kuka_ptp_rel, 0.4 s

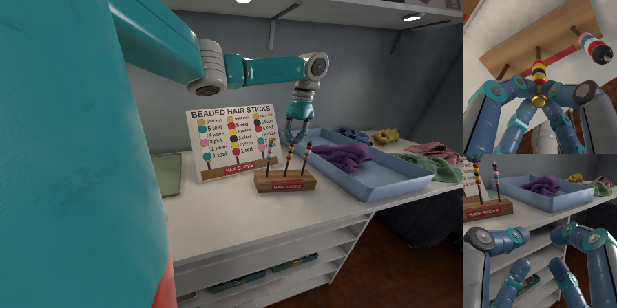R joints -11 21 -56 107 -101 -23 -121, 320 -28 141, 85 53 -1, 38 -61 -70, 30, tips 0 -22 123, 22 0 123, 0 21 123, -22 0 123. L joints 55 45 -40 63 -117 95 6, 562 379 201, 0 2 -100, 97 -23 -1, 11, tips 0 12 123, 13 0 122, 0 -13 123, -12 0 123. Torso joints 561. Base. Head 58 28. Camera 124 77 403, 47 75 -47, 85 -53 0

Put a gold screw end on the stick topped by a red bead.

R: GRIP(29.4)
L: PTP_REL {A1 0.04, A2 0.21, A3 0.07, A4 0.18, A5 0.13, A6 0.18, A7 -0.01}
L: GRIP(14.5)
L: SET_thumb({thumb_x 0.0, thumb_y 10.8, thumb_z 4.8})
L: SET_index({index_x 14.6, index_y 0.0, index_z 6.5})
L: SET_middle({middle_x -1.0, middle_y -14.8, middle_z 6.1})
L: SET_ring({ring_x -14.8, ring_y 0.0, ring_z 7.5})
